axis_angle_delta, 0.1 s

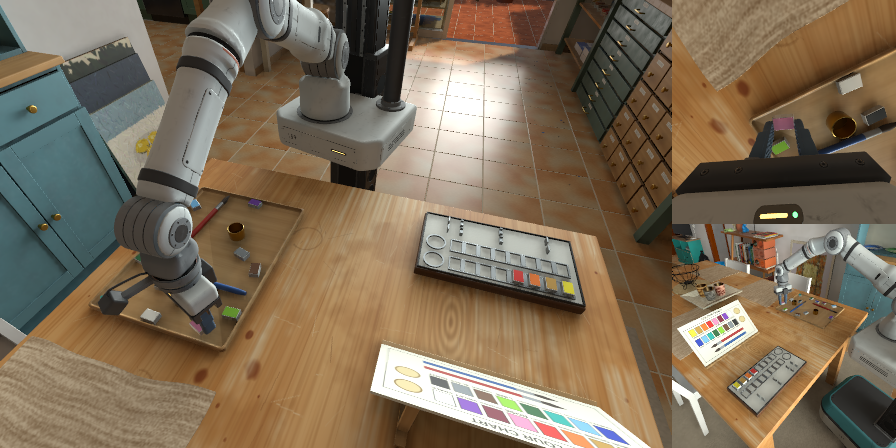R 720 165 42, 1 0 -100, -14 -99 0, 29. Camera 866 519 574, -62 -36 -70, -52 86 1

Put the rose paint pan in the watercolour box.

position: -1.3 1.4 2.3; rotation: 0.01 -0.01 -1.00 4.0; gripper: 2.7
